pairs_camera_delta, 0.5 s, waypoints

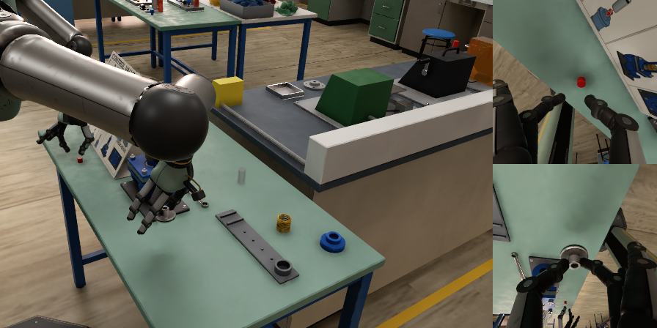R -185 100 1055, -27 74 61, -65 33 -69, 14, tips 0 -17 144, 23 85 142, 0 15 146, -23 78 145. L -540 -48 1449, -14 92 36, 97 19 -11, 29, tips 0 24 145, 23 -100 131, 0 -22 146, -23 -103 129. Base. Camera 778, 7 -86 -50

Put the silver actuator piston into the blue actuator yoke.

R: position x=-26 y=-191 z=+52 rotation rx=-0.2 ry=-0.3 rz=+0.5 grip=-14 thumb thumb_x=+0 thumb_y=+8 thumb_z=-3 index index_x=+0 index_y=+0 index_z=+0 middle middle_x=+0 middle_y=-11 middle_z=-5 ring ring_x=+0 ring_y=+0 ring_z=+0 | L: position x=+0 y=+0 z=+1 rotation rx=-0.1 ry=+0.0 rz=+0.0 grip=+1 thumb thumb_x=+0 thumb_y=+1 thumb_z=+0 index index_x=+0 index_y=-3 index_z=-3 middle middle_x=+0 middle_y=+0 middle_z=+0 ring ring_x=+0 ring_y=+1 ring_z=+0 | base forward=+0 left=+0 turn_left=+0.0
